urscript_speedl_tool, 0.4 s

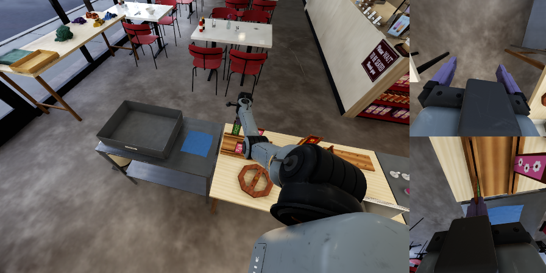R 228 800 681, 0 100 0, -24 0 -97, 5. L -176 731 -178, -17 98 7, 41 0 91, 94. Base. Head -66 55. Camera 981, 0 82 57, 100 0 0

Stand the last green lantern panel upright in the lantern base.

speedl(in_tool([0.130, -0.050, -0.110, -0.01, 0.00, -0.54]), a=5) # right
rq_move(255) # right
speedl(in_tool([0.000, 0.000, 0.000, 0.00, 0.00, 0.00]), a=5) # left
rq_move(0) # left
set_base([0.000, 0.000, 0.000])
set_head([0.00, 0.00])
